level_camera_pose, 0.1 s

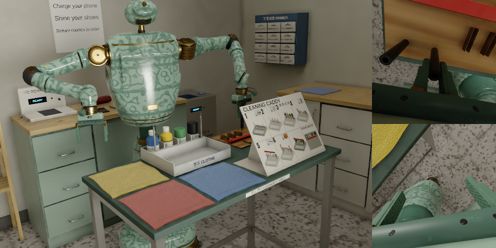R -455 496 1548, 2 99 -16, -100 0 -9, 110. L 288 510 1915, 0 100 0, -80 0 -60, 17. Base. Camera 610, -1 27 96, 100 5 0
R386624637502599484400500491110 L572627729500600500420500440017 B500500500

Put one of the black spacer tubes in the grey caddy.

L572619729500600500420500440000
